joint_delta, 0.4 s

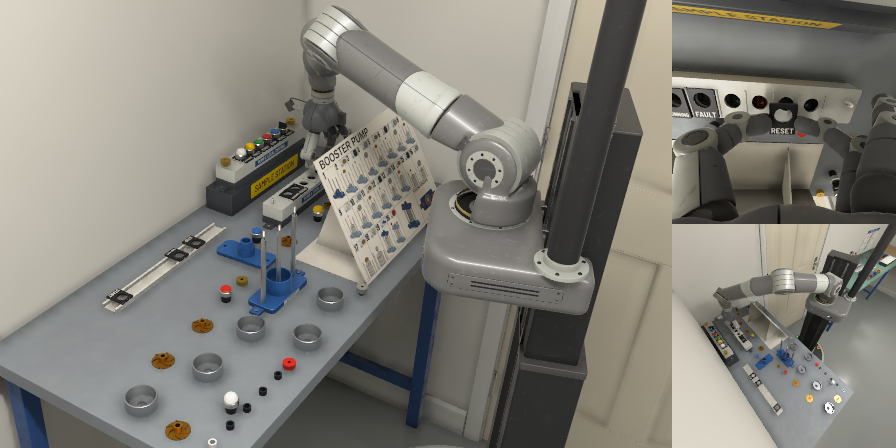R joints 22 68 -50 76 35 68 8, 472 -523 947, -2 -4 -100, -30 -95 5, 26, tips 0 -27 158, 30 111 168, 0 22 160, -30 111 167. Torso joints 892. Base. Camera 139 1292 1903, 13 -84 -53, -98 -19 6

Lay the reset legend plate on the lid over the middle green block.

R506514503493514488514485t500503499i500500500m500496499r500500500 B500500500
